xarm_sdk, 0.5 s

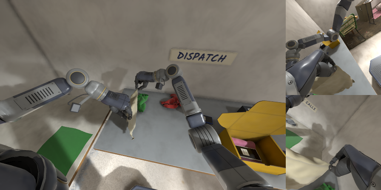R 594 137 300, 10 43 -90, 20 87 44, 0, tips 14 33 124, 17 47 124, 7 45 62, -10 43 56, -22 42 51. L 371 139 300, 1 -19 -98, -6 98 -19, 0, tips 15 -47 123, 16 -62 125, 7 -45 63, -10 -43 56, -22 -42 51. Base. Head 10 42. Camera 116 17 683, 73 13 -67, 17 -98 0
right.set_servo_cartesian([593.9, 136.5, 300.4, 153.8, 0.1, 166.8])
right.set_gripper_position(0)
right.move_thumb(14.2, 32.7, 124.0)
right.move_index(17.4, 46.7, 124.2)
right.move_middle(6.6, 45.3, 62.3)
right.move_ring(-10.0, 42.7, 55.8)
right.move_little(-21.7, 42.0, 50.9)
left.set_servo_cartesian([371.1, 138.6, 300.4, -168.9, -0.1, -176.6])
left.set_gripper_position(0)
left.move_thumb(14.5, -46.9, 123.0)
left.move_index(15.6, -62.0, 124.9)
left.move_middle(6.9, -45.2, 62.5)
left.move_ring(-10.0, -43.1, 56.0)
left.move_little(-21.9, -42.1, 50.9)
base.move(0.0, 0.0, 0.0)
head.move(10.0, 42.1)

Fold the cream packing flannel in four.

right.set_servo_cartesian([594.3, 172.6, 297.5, 152.2, 0.2, 165.8])
right.move_thumb(15.7, 43.1, 120.9)
right.move_index(19.0, 37.5, 120.5)
right.move_middle(6.6, 45.0, 62.6)
right.move_ring(-10.1, 42.9, 55.6)
right.move_little(-21.3, 41.8, 51.1)
left.set_servo_cartesian([371.3, 174.9, 297.3, -169.9, -0.3, -176.6])
left.set_gripper_position(4)
left.move_thumb(15.8, -52.8, 120.8)
left.move_index(16.6, -55.1, 122.9)
left.move_ring(-10.1, -42.6, 55.7)
left.move_little(-21.5, -42.1, 50.9)
